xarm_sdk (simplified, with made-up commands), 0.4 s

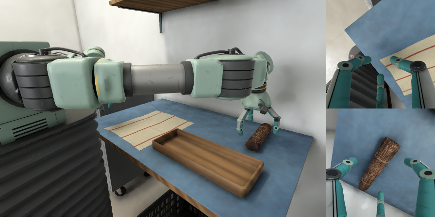R 566 -582 68, 14 -10 -98, 21 98 -7, 118, tips 0 -67 147, 58 34 146, -58 34 146. L 404 78 99, 0 0 -100, 96 -28 0, 50, tips 0 33 147, 29 -16 146, -29 -16 146. Base. Camera -137 -584 368, 81 48 -33, 50 -86 -3
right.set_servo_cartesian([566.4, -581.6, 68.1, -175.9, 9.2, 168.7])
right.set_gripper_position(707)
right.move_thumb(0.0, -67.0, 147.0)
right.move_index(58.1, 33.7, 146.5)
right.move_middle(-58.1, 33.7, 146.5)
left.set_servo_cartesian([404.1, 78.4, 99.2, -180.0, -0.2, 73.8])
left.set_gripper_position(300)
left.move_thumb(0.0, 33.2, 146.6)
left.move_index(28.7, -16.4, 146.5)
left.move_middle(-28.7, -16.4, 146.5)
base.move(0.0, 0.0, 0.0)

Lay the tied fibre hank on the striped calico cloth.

right.set_servo_cartesian([568.3, -583.4, 56.9, -175.9, 9.1, 168.7])
right.set_gripper_position(626)
right.move_thumb(0.0, -63.7, 146.9)
right.move_index(50.4, 29.2, 146.4)
right.move_middle(-50.4, 29.1, 146.4)
left.set_servo_cartesian([404.0, 78.5, 99.1, -180.0, -0.2, 73.8])
left.set_gripper_position(298)
left.move_thumb(0.0, 33.0, 146.6)
left.move_index(28.1, -16.9, 147.0)
left.move_middle(-28.1, -16.9, 147.0)
base.move(0.1, -0.1, 0.0)
